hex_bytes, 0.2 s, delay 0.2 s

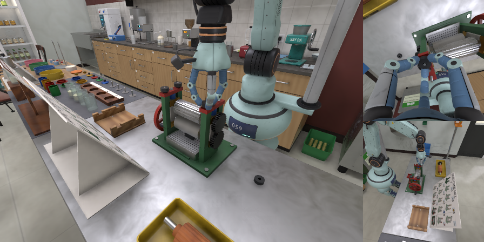R 68 197 418, 1 100 0, 3 0 100, 21, tips 0 -17 146, 20 7 146, -13 11 146. Base. Camera 424, -1 52 85, 100 1 0

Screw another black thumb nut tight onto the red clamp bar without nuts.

8008008007FE7FF84CF678067F480D80F8378237E17DD803800800800
